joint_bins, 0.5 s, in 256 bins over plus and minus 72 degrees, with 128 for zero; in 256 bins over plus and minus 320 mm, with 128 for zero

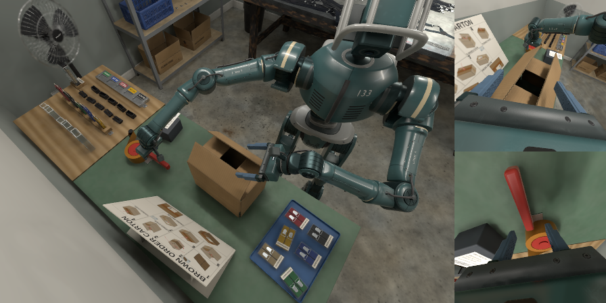R joints 88 54 -120 40 -87 66 -93, 496 -654 945, -5 -35 -93, 99 -13 0, 59. L joints 71 10 -65 94 -101 48 -7, 450 -191 1177, 11 -89 -44, -99 -13 0, 105. Torso joints 482. Base. Camera 791 -52 1830, -45 -27 -85, -48 88 -3

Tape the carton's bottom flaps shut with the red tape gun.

120 123 122 138 96 125 161 131 116 130 122 126 124 119 119 243 128 128 128 128
